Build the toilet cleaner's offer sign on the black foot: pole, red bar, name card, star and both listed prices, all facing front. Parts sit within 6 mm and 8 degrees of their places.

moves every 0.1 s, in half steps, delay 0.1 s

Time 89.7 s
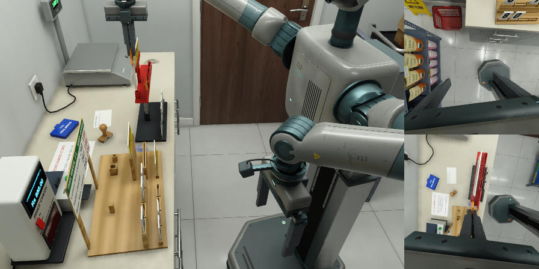C540 R438638518499600503600501507003e490590581 L541668363500600500472500596128e609574319

hold
hold
hold
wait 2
R503500500
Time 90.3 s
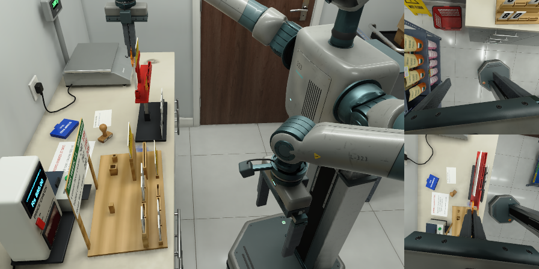C540 R438639518499600503600501507003e490591581 L541668363500600500472500596128e609574319

R503502500500500497500
R501506501
R501508501
R501510501499500499500
R503512503
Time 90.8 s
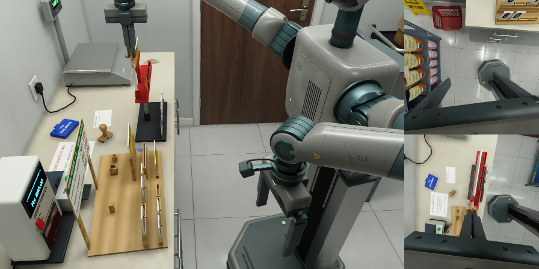C540 R438640517500600503600500507003e490591581 L541668363500600500472500596128e609574319

R503514503
R503514503
R504514501
R503514500
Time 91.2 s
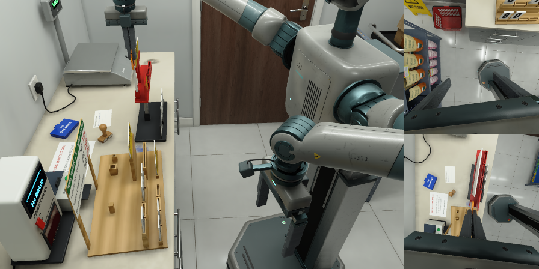C540 R438642518500600502600500507003e490592581 L541668363500600500472500596128e609574319

R503514500
R501514501
R501514501
R503514503
